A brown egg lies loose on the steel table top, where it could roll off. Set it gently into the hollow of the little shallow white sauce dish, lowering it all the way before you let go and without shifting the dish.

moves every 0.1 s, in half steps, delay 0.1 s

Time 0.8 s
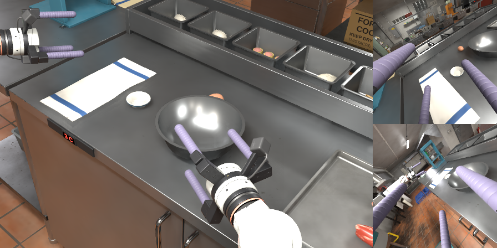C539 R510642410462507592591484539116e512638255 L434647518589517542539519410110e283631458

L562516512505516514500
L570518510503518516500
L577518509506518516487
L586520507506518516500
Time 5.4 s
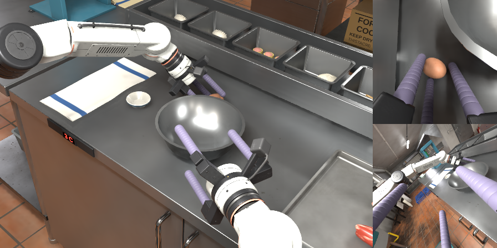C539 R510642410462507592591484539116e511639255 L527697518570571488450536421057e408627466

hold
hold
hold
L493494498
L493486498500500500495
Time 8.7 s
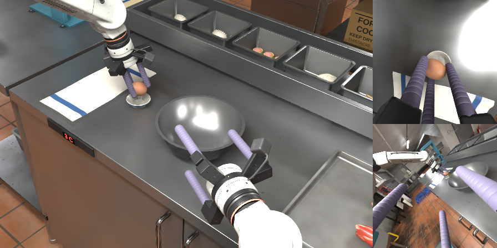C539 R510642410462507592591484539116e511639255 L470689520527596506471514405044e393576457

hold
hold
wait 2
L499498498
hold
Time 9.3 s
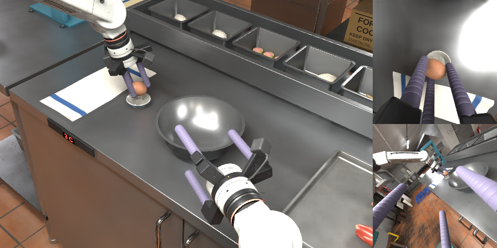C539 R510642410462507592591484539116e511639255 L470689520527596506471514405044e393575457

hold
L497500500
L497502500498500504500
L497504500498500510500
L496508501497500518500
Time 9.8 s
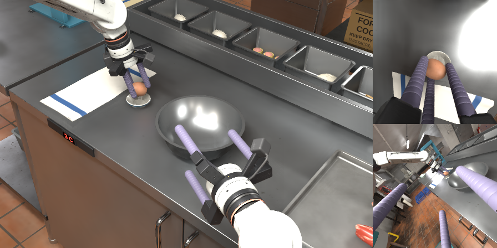C539 R510642410462507592591484539116e511639255 L470690520526596505471513405044e394576457

L496512501496500522500
L497510500496500522500
L497510500496500520500
L494508500496500517500
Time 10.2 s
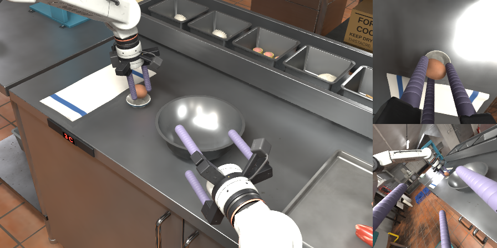C539 R510642410462507592591484539116e511638255 L470692520511599502469506405044e402583455

L494508500496500514500
L497510500499500508500
L497512500
L497506500500500500500
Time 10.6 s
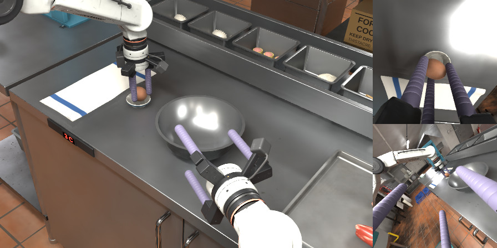C539 R510642410462507592591484539116e511639255 L470695520500600500469500405044e407589455

L497504500
hold
hold
hold
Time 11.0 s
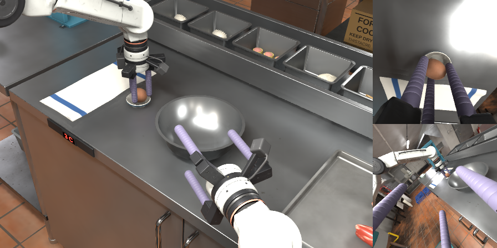C539 R510642410462507592591484539116e511638255 L470695520500600500469500405044e408590456

L496504498500500500510
hold
hold
hold
L496494498
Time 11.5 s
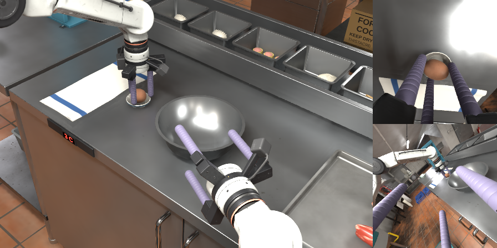C539 R510642410462507592591484539116e512638255 L470696520500600500469500405054e408590455

L495484497
L493466495503500497509
L491448492509500492500
L487438488514500485515e468424472
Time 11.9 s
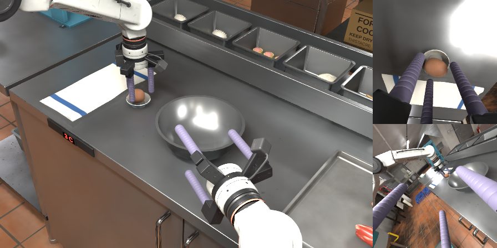C539 R510642410462507592591484539116e511639255 L469691520501600502469502405063e407587454

L484438485520500480500e460416466
L484444485523500477513
L483452483524500479500
L478456482524500479500
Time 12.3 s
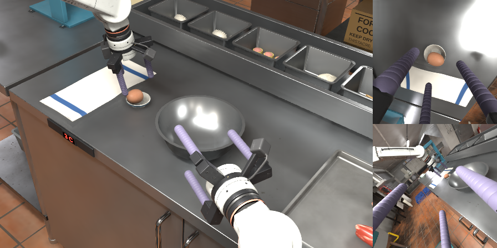C539 R510642410462507592591484539116e511638255 L467679516517597517471522407090e398568446

L476456479523500477500
L472458474521500479500
L469462471518500481500
L473470473515500487500
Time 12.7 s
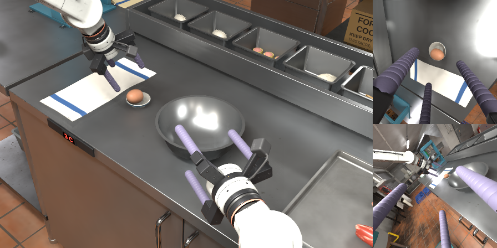C539 R510642410462507592591484539116e512638255 L461670511532589533476542412090e389554434

L480480480509500492500
L488490489
hold
hold
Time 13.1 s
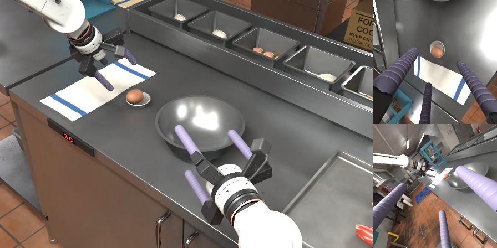C539 R510642410462507592591484539116e512638255 L458666507536585539478548415090e383548428

hold
hold
hold
hold
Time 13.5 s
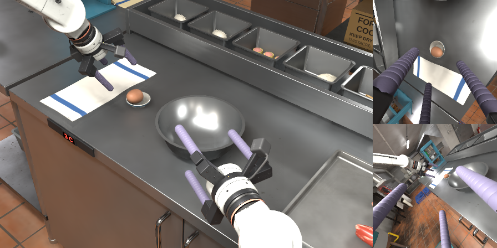C539 R510642410462507592591484539116e512638255 L458666508536585538478548415090e383548428

hold
hold
hold
hold
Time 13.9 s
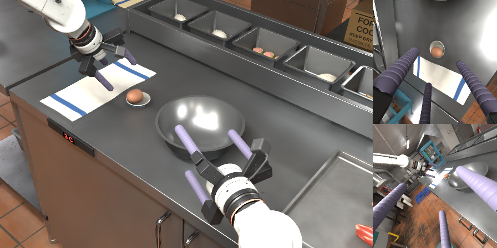C539 R510642410462507592591484539116e512638255 L458666508536585538478548415090e383548428

done
